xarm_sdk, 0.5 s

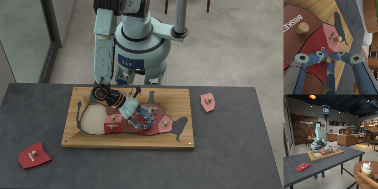R 436 228 37, -7 80 -59, 80 40 45, 11, tips 0 -15 146, 7 4 143, -15 8 146. Base. Camera 1297 482 1194, -64 -22 -74, -32 95 0
arm.set_servo_cartesian([435.6, 227.8, 36.7, 142.5, -42.1, 143.9])
arm.set_gripper_position(65)
arm.move_thumb(0.0, -14.9, 146.0)
arm.move_index(7.3, 4.4, 142.6)
arm.move_middle(-14.6, 8.5, 146.3)
base.move(0.0, 0.0, 0.0)

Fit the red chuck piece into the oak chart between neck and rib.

arm.set_servo_cartesian([434.4, 228.5, 52.6, 142.4, -42.2, 143.9])
arm.set_gripper_position(162)
arm.move_thumb(0.0, -22.6, 146.3)
arm.move_index(16.8, 10.2, 145.7)
arm.move_middle(-20.4, 11.3, 146.7)
base.move(-0.1, 0.2, 0.0)
